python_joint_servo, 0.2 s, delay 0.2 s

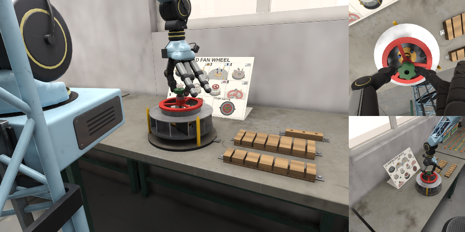R joints -3 25 -19 124 15 33 99, 571 -124 194, 1 0 -100, -59 -81 0, 56, tips 0 -41 176, 30 123 159, 0 39 178, -30 120 161. Torso joints 609. Base. Camera -235 -378 400, 88 31 -35, 31 -95 -6
arm.servo_j([-0.052, 0.438, -0.340, 2.164, 0.264, 0.571, 1.726])
arm.gripper.move(0.056)
arm.move_thumb(0.000, -0.041, 0.176)
arm.move_index(0.030, 0.123, 0.159)
arm.move_middle(0.000, 0.039, 0.178)
arm.move_ring(-0.030, 0.120, 0.161)
torso.move(0.609)
base.move(0.000, 0.000, 0.000)

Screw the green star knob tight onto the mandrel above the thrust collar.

arm.servo_j([0.126, 0.420, -0.133, 2.163, 0.107, 0.558, 1.033])
arm.move_index(0.030, 0.125, 0.156)
arm.move_ring(-0.030, 0.125, 0.156)
